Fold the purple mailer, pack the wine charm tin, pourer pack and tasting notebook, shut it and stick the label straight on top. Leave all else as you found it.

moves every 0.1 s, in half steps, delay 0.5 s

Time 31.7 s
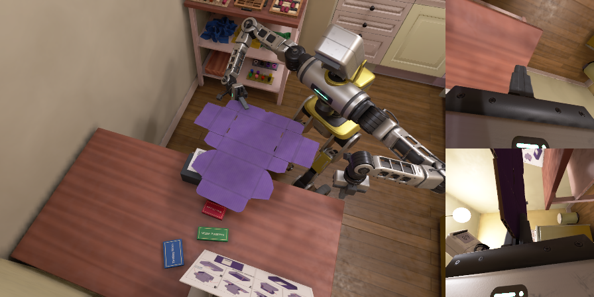C560 R522769456540489409495599485003e526741564 L610767352499599487598498479000e680730356

B503500561
B503500556
R500498502 B503500550
L498500500 B502500544
B502501538
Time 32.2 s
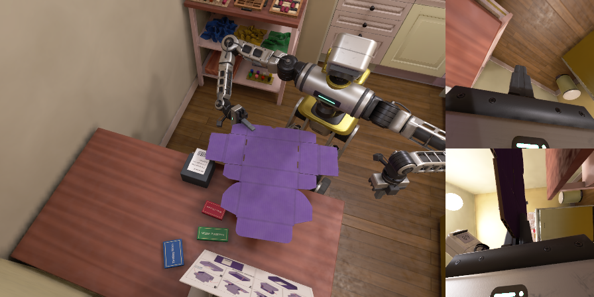C560 R529769428564489424499599484003e503741532 L643767353503599487600498508000e709730376

B501501532
B501500525
B501500517
R498500502 L498500500500502498500 B501500510
hold
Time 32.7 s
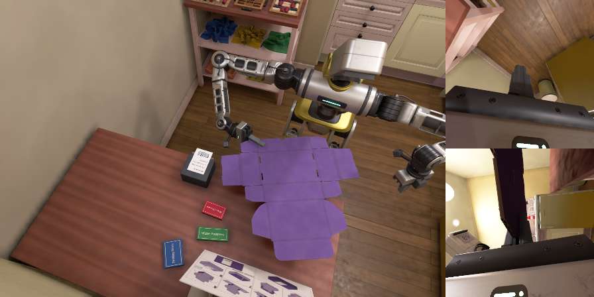C560 R538769409578489439502599485003e492741506 L665767358505599488596498528000e725730395

L498500500500500500500
hold
hold
hold
R510508500500506500500 L486500497503494503540
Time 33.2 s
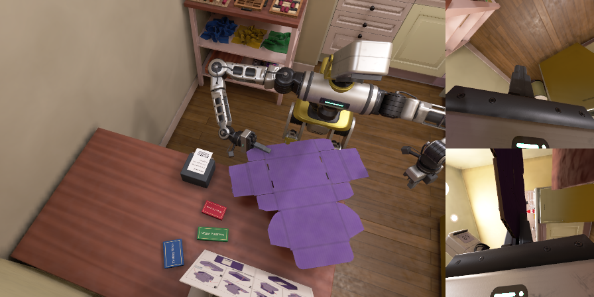C560 R543769402583489446504599485003e489741495 L674767362507599488593498536000e731729404

R522518503500512500500 L469500493505488505540
R534530503500518500500 L451500489508484510540
R542538503498522500500 L436500486511478515533
R548540504498524500500 L418500480515470518500
R548542504500524500500 L404500479516466520500
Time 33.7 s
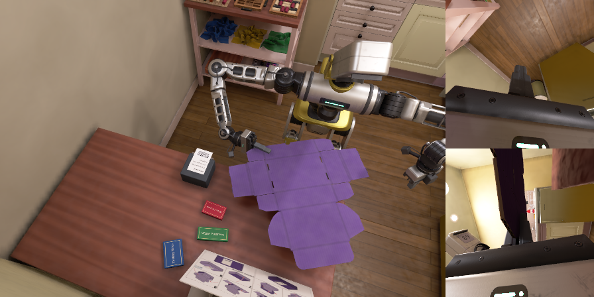C560 R543769402583489445503599485003e489741495 L674767362507599489593498536000e731729403

R548542504500524500500 L400500478516464520500e443464451
R548540504500524500500 L398500478516464522500e442470455
R546540504500524502500 L398500478518464522500e445480459
R542540503500522502500 L398500478518462522500
R534538501502518500500 L398500478518462522500
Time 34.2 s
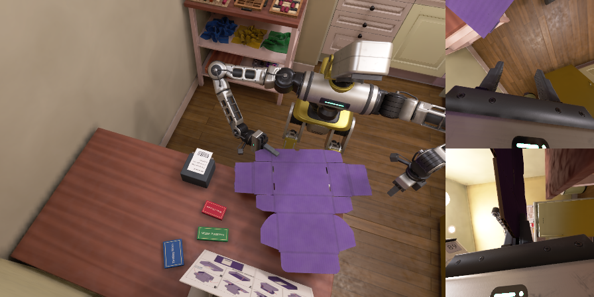C560 R554779403570489430500599485003e489742495 L657767358496600499583503555060e723721394

R525534499504512501500 L400504478518462522500
R517536496506506499500 L407518484516468520500
R510538494507502497500 L414534491513474517500e457510472
R505532495509500496500 L422554499509480514500e458514475
R502524498511500496500 L433568508506488510500
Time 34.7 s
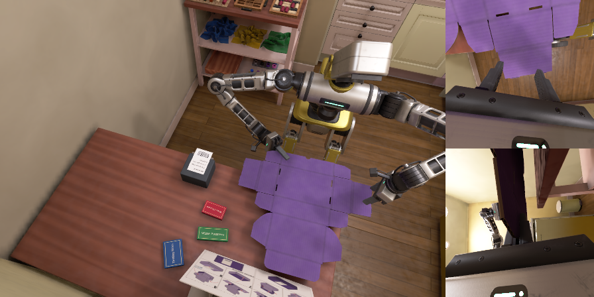C560 R566790404552491415497599487003e488752484 L629767352476596511559506581060e708715382

R500518500511500498500 L449564509505492507500
R500512500507500497500 L466546507503494505500
L483524502
hold
R500500500 L500500500
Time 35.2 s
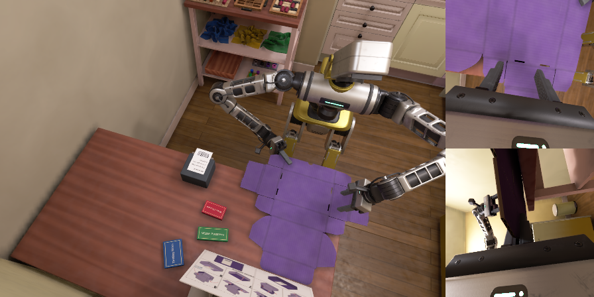C560 R569799403548496413499600495003e489760477 L606776350459590515536501593060e694717373

hold
R500500500502500500521 L500504500
L495524503
L489548506
L487558505
R497500505 L487556503
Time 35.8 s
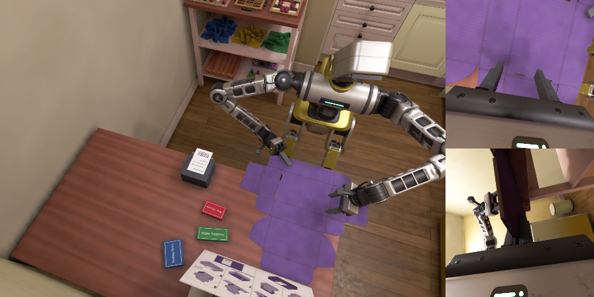C560 R570801403548499412500600499003e490761477 L599784351456588515533500594060e689721370

R480500535 L491544504
R463500568 L495530503
R455500584 L498522502
R456498580497498503500 L500520500
R468492554491486521500 L500518500
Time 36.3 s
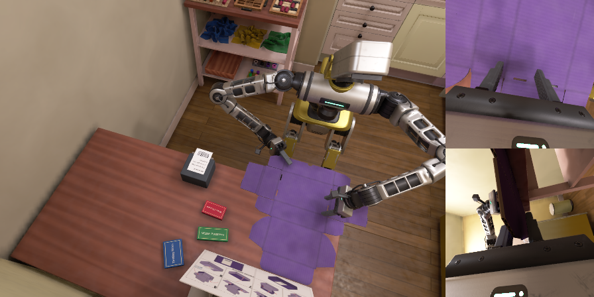C560 R569801403548500412500600500024e489760477 L597794352456588515533500594060e686725368

R480484526485472542500
R486478507482466553500
R489478502481464557476
R493478496479462557500
R496478489480460555500
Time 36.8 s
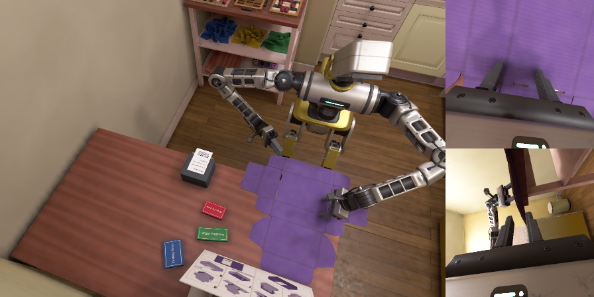C560 R560801421549501413497600499024e489750492 L596800353455588515533500594060e685728367

R502478480482458553500
R506476471484458554500
R510476465485458552500
R512476462483456550500
R516478463483456550500
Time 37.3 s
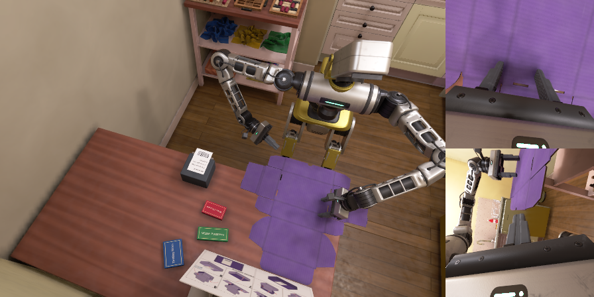C560 R557795423571518432454585474000e493735505 L596800353455588515533500594060e685729367

R518480463485458552500
R526486467483458551500
R531492472483456551500
R542498478481454551500
R553504483481454551500
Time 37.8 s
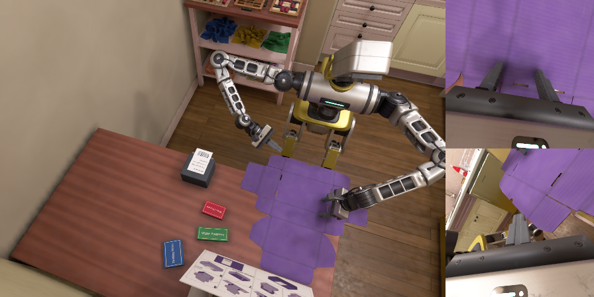C560 R559788415578545457438550440000e491734501 L596800353455588515533500594060e685729367

R558506488481454549500
R559508490481454549500e536522346
R559508492481454549500
R559510494481454549500 L500518500500500500500
R559512501483452548500
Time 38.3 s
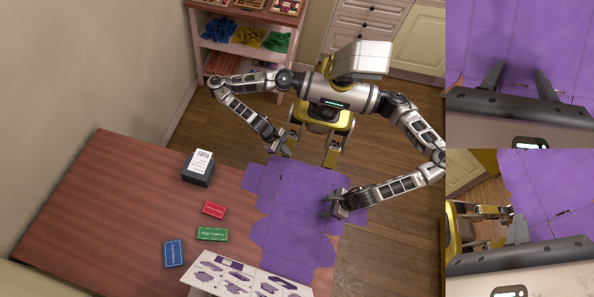C560 R569785408563575477455510411000e487750478 L596800353455588515533500594060e685729367

R558516505486448546500
R555520510488446545500
R554520516489446543500
R551522517489448543500e614442419
R548526515489450543500e617424432
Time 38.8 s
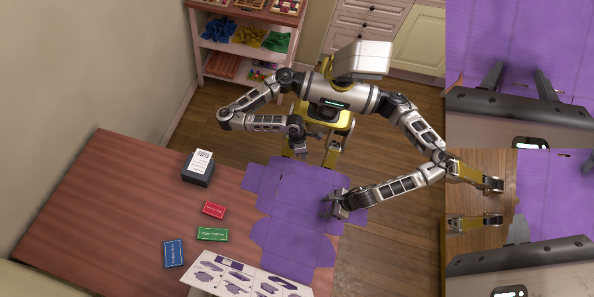C560 R585788406531593483499482402000e498756438 L596800353455588516533500594060e685729367

R531544501491464531500e582444461 Le494500499
R513562487497480516500e536492485
R497574477e504524501
R491574474
R491524474
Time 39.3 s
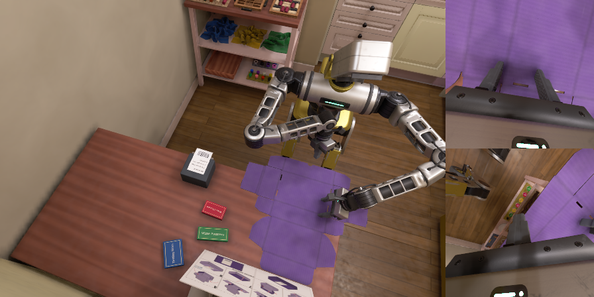C560 R599793410499598479553483417000e526747409 L596800353455588516533500594060e685729367

R493464478
R493434478
R490430473
R488432463
R486438454
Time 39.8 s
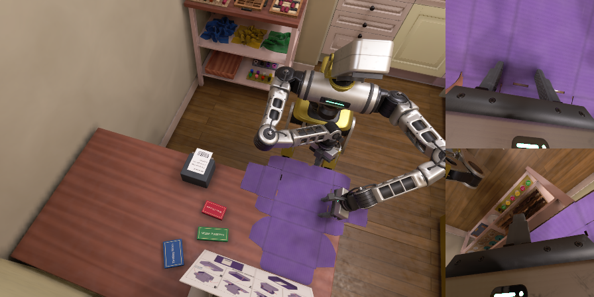C560 R601809406491597476566488426000e537745404 L596800353455588516533500594060e684728367

R481452445
R479464438
R476486433
R476508431
R477530436
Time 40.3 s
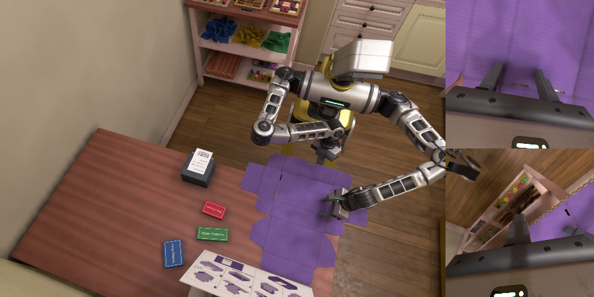C560 R599793399492597476566487426000e532736406 L596800353455588516533500594060e684728367

R481546445
R489538467
R496518489
R501492504
R507462522
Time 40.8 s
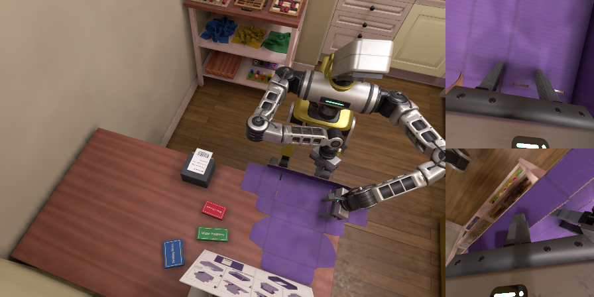C560 R593789383492597476566487426000e527733408 L596800353455588515533500594060e684728367

R513442536
R514442540 L502514498502500498500
R503478507503510497500 L510488494517494508500
R488518469508522493500 L521454488537484520500
R488546463506530491500 L531436478545480526500
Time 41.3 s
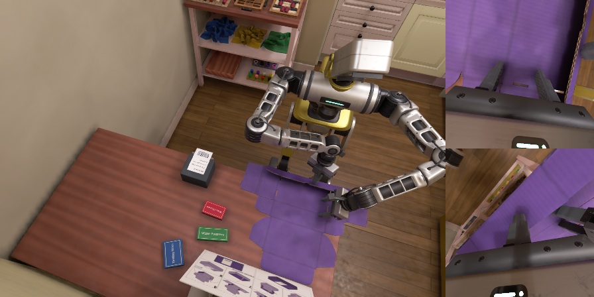C560 R592791379492597476566487426000e526735408 L596800353455588516533500594060e684728367

R494558480502530492500 L542440474547480527500
R499566494500530492500 L552452468547480529500
R502566502499530494500 L560460460549480529500
R503546513497520497500 L560466458549482529500
R506522520494506501500 L556468459547482529490
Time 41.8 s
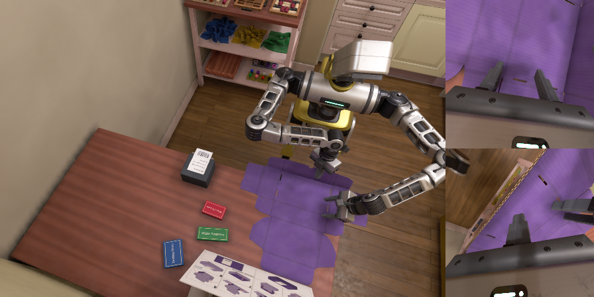C560 R592785380492598479557487419000e526731409 L599794351445579527526486595060e689731368

R507510516491500502500 L541482452547480527500
R505510507489500504500 L525498442547480527500
R500510500489500504500 L505516440545482526500
R500512500489500504500 L492526441542482524500
R498512500489500504500 L488526452531486517500
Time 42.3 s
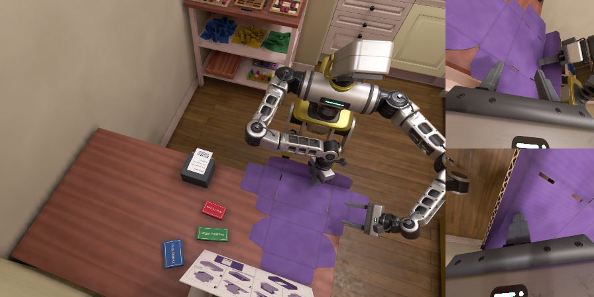C560 R592800380493598480536484408000e526741408 L613782341422546543518450585059e700741372

R498512498487500505500 L491514476514494509500
R498512498484500507500 L497504493503498503500
R498510498482500506500
R500510498487500505500
R500506500493500503500
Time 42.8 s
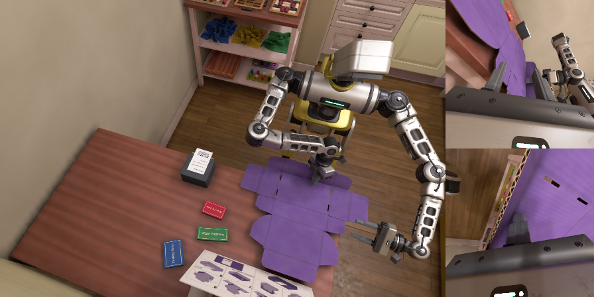C560 R593802382489595470536475410000e528741408 L617784326408508539520424562050e690754370

R500502500
hold
hold
L473498510501504496494
L446498521500510490480
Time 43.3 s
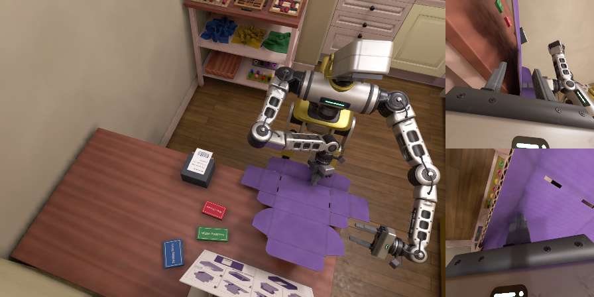C560 R593805381484589457538465414000e530742407 L617785324408504538521422559050e684758369

L433498526501514488500
L435500525503514486500
L435502525503514486500
L438502523503514486500
L451502520504512491500
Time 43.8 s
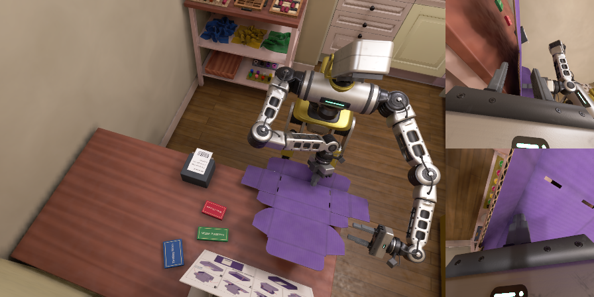C560 R593805381485589457538465414000e530742407 L613784326409506540521422559032e684758369

L464500515502510492470
L482498508
L495494505502502498500
L500496502
R500496500502500498500 L500496502
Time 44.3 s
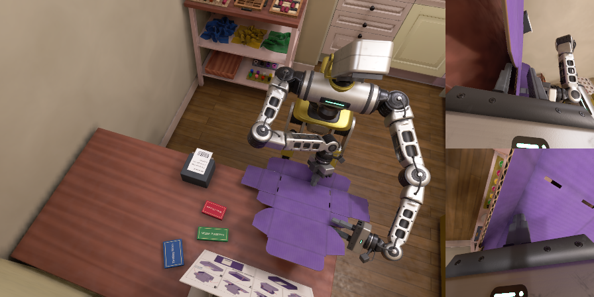C560 R593805381485589457538465414000e530742407 L596784332416516552518418554030e673755366

R500462508510504494500 L502498502491500502500
R503422515517510487500 L502502502482500506500
R504404519522512484500 L503504505473500510500
R500406520522512482500 L503508507464500513500
R484420527522516482500 L504510509460500514500e546488504
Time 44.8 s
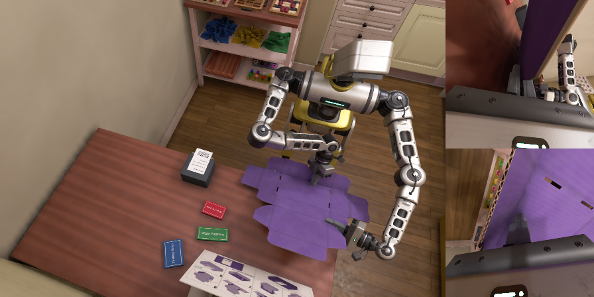C560 R593805381485589458538466414000e530742407 L593783334419517556518416552003e668754366

R466438535523520480500 L504512511458500513500
R442468542519522480500 L504514511459500511500
R424492547516524481500 L504512511459500511500
R416502549516524481500 L502510511459500511500
R416504549516524481500 L502508509460500514500
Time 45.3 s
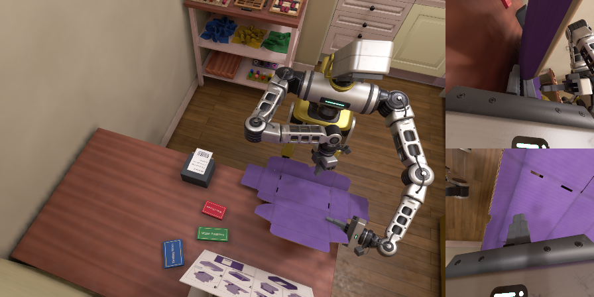C560 R593784386494596474526476406000e525735409 L593783335417521551523430567003e674753366

R414504549516524483500 L504504509460500514500
R416508547516524483500 L505500507458500513500
R425524543514526483500 L503498507458498513500
R437546535512528484500 L503500505461498512500
R458570526507526487500 L502500500474498509500
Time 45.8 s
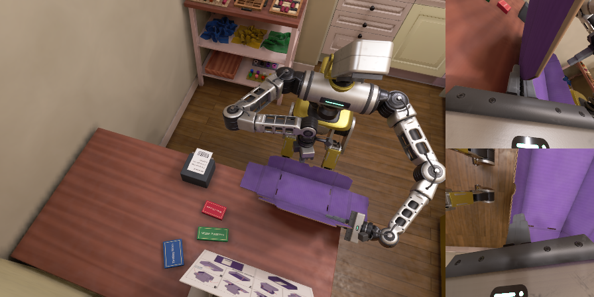C560 R575778398509599490502490401000e506736424 L594785339414528543530460587003e685752368

R476582515504524493500
R487560505501516496500
hold
L501500496
hold
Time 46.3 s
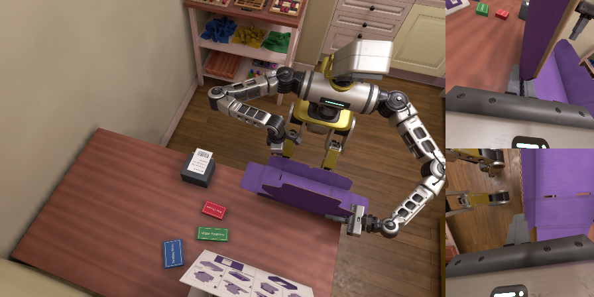C560 R555785409523597498477504403000e489743454 L595785342411531534533493594004e694752371

hold
hold
L497496493494498501500
L496492489491498502500
L497494487
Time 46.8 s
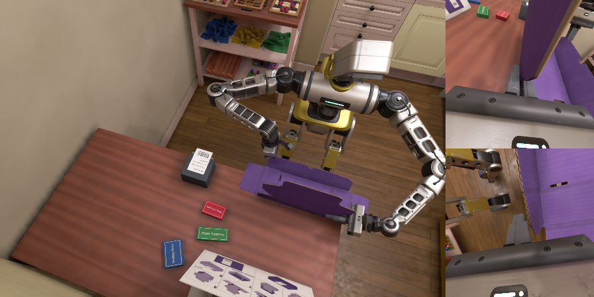C560 R553794411526596496469505405000e488747463 L595785341411531533533495594004e695753372

L499502487
L499506496498498502500
R500502500 L502508502
L502506502
hold
L500502498500500500500
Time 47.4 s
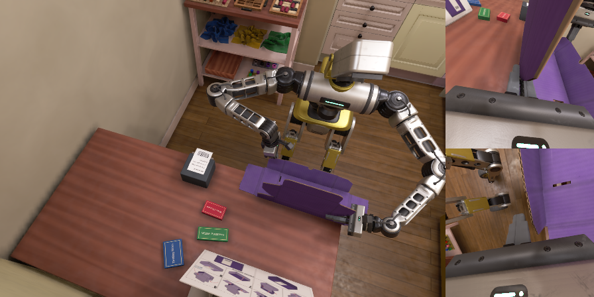C560 R553794411526596496469505405000e488747463 L594784340411531532533498594004e695752371

hold
hold
R488490479494504509540e501486488
R478482460486506517540e503482478
R486484462481506520540e506494475
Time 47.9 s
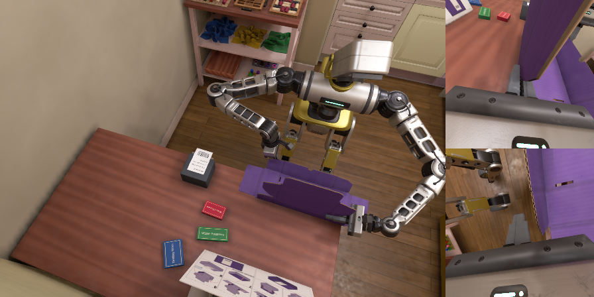C560 R553794411526596496469505405000e488747463 L595785341410531532533498595003e695753372

R504492472484506519540e505500468
R524492466489502520540
R536490459497500524540
R549492462502500521540 L498502500
R558496468503500515500
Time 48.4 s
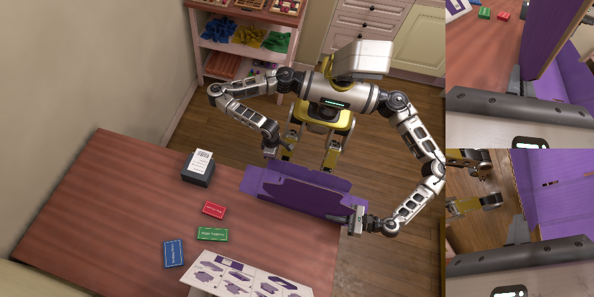C560 R551792406518598489466496406000e488744461 L595785341410531532533497594003e695753372

R560500470508498508490
R552504468513494499460
R534506475512494492460 L484504515
R506502489511496494486
R499498494510498494500
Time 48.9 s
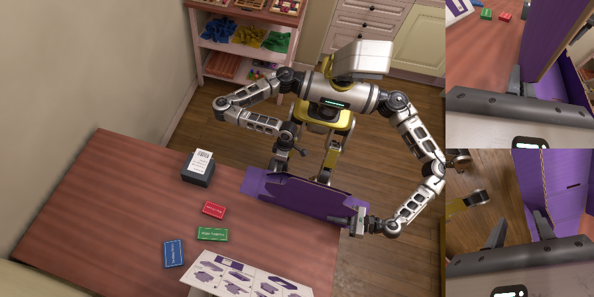C560 R558790398498599485465485408050e494744442 L596785339410531531532499595003e695753372

R499498494510498494540
R499500494505500497500
hold
hold
R498494498498500500516
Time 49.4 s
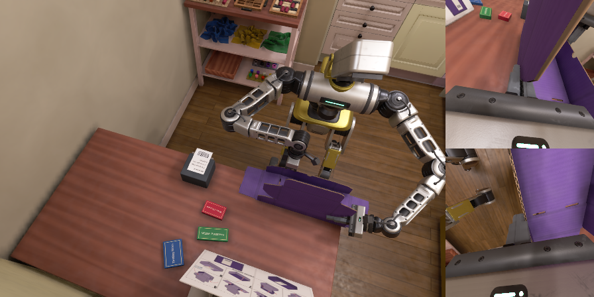C560 R565790393497600495467495406000e503744428 L595785340410532531532499595003e695752372

R497464497500500498500
R489434494500498498460
R468440487496490491460
R447464480488482481460
R425490477482474471480
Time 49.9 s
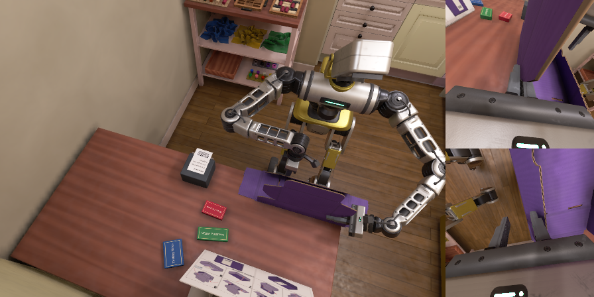C560 R565790392499600499467499406052e503744427 L595785340410531530531499595003e696753372

R414504473479468467500
R408512472477466464500
R408512470475466466500
R410512470475464466500
R417514467475466466500
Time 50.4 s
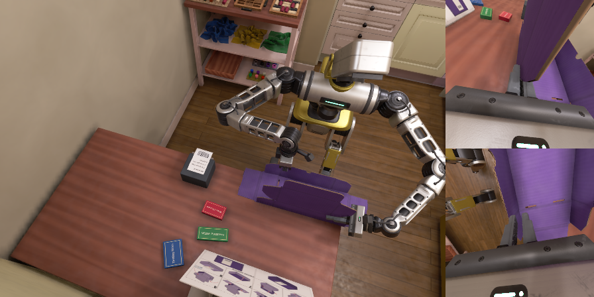C560 R557778389510599494475496403000e499740433 L595785340410532530532498595003e695752372

R432518456476472468500
R451522444481480475500
R470526430484486480500
R484528425483490482500
R507526432487494485500
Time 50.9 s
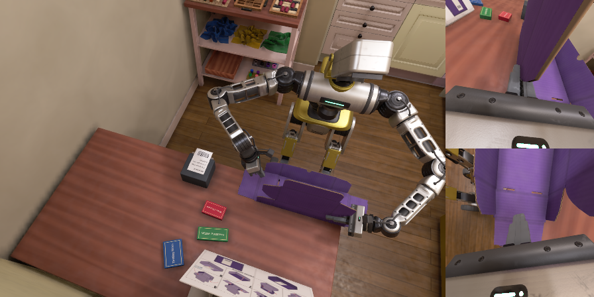C560 R533781381545587482502478402000e489747458 L595785340410532531532499595003e695752372

R530524445492496490500
R552518460e518508465
R560512480496500499500
R549504521488506499500
R527500555479510504500
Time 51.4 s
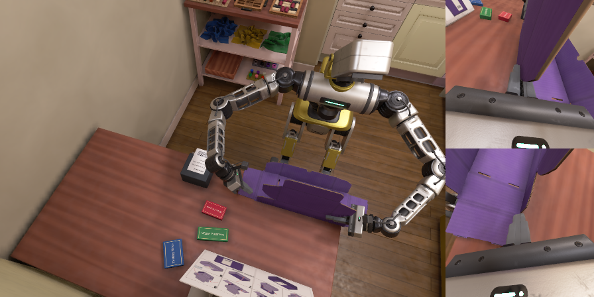C560 R523787364566571476509461409000e492754450 L595785340410531531532498595003e695753372

R525496563471508512500
R534496548468504524500
R536496532470500532500
R535498520476498536500
R535498510481494539500
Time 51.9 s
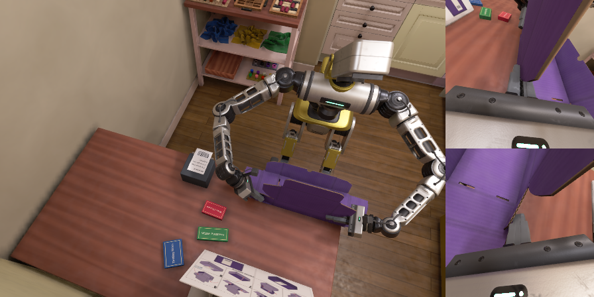C560 R535791360568567470507453412000e495758446 L595785340410531531533498595003e695753372

R534498503489492543500
R533500497496490544500
R532500493501490543500
R531500488503490544500
R530500486502490546500
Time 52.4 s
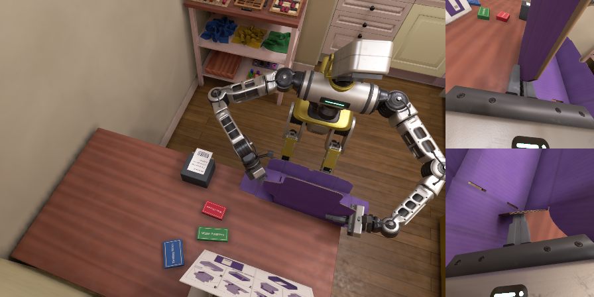C560 R543790370549572451521435427000e489755464 L594785341411531532533498594003e695753372

R527500481500490545500
R526500475498488545500
R524500458499484543500
R522502445500482539500
R515502460501488523500
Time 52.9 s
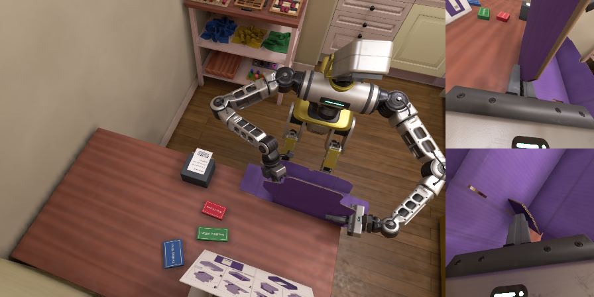C560 R552790369521585452552449432000e492754451 L594785341411531532533498594003e695753372

R506496491502494511540
R502472529502488511540
R503448560502478517536
R499442578503472523500
R491454580505470526500
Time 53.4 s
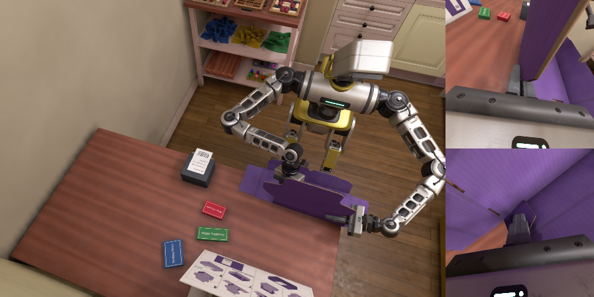C560 R558790359493588452576473440000e503751429 L595785340410531532533498594003e695753372

R478490573505472526500
R471528559505478522500
R479566532503486513500
R490584506
R491576484
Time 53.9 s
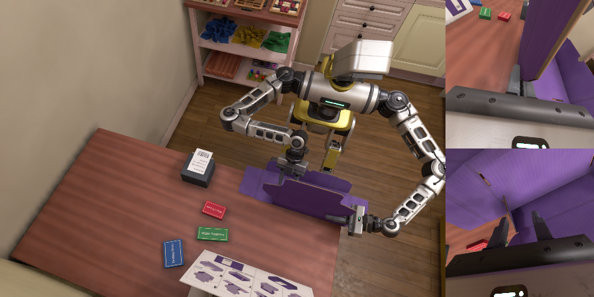C560 R559780371488587452588487454044e502745429 L595785340410531531532498595003e695753372

R488556469
R488540463
R487530466500500500460
R492516480500500500460
R494510490500502500462
